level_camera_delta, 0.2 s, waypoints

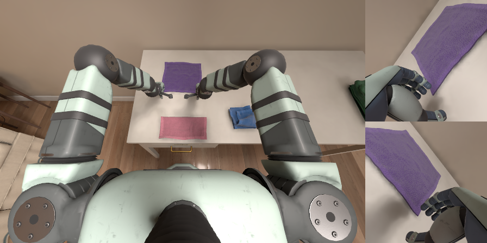R 92 666 474, -1 100 4, 4 -4 100, 40, tips 13 13 104, 18 66 105, 3 66 105, -10 66 102. L -125 667 482, -1 100 4, -5 4 -100, 40, tips 13 -13 104, 17 -66 105, 3 -66 105, -11 -66 102. Base. Head 0 66. Camera 1547, 0 91 40, 100 0 0

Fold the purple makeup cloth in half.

R498517540500500500501t500499500i500501500m500501500r500500500 L500517542500500500499t500501500i500500500m500499500 B500500500
